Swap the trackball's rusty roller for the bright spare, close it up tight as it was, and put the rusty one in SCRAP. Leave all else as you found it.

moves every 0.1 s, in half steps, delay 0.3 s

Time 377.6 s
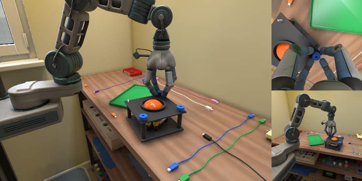C522 R519564399500600500587500550032t500475658i525500657m500525657r475500658e451479414

R500498500500390500500
R500498500500390500500
R500500500500392500500
R500500500500392500500
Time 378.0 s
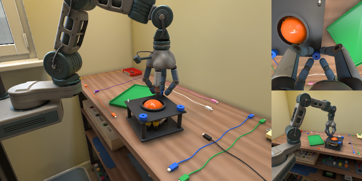C522 R519564399500600500526500597032t500474658i526500657m500525657r475500658e451478411

R500500500500398500500
R498500500500436500500
R498500500500476500500
R500498500
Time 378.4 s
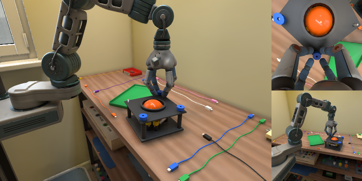C522 R519563399500600500449500586032t500474658i526500657m500525657r475500658e450478408

hold
Rt500505500i496500500m500496500r505500500
hold
Rt500506500i496500501m500496501r505500500
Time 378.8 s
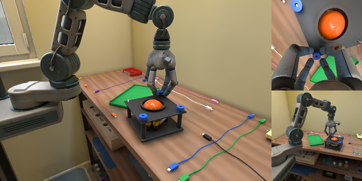C522 R518563399500600500426500567032t500474658i526500657m500525657r475500658e450478407

R500500500500502500500t500506500i496500501m500496501r506500500
R500500500500510500500t500501500i495500500m500495500r505500500
R498500500500546500500i494500500m500494500r501500500
R498502500500588500500t500505498i495500498m500495498r505500498
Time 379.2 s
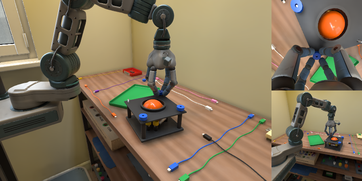C522 R519563399500600500426500568024t500479658i522500657m500522657r479500658e450478407

R500502500500610500500t500511495i489500494m500490494r512500493
R500502500500614500500t500515493i483500490m500484490r519500489
R500500502500614500500i482500490m500482490r520500489
R500500502500614500500r519500490
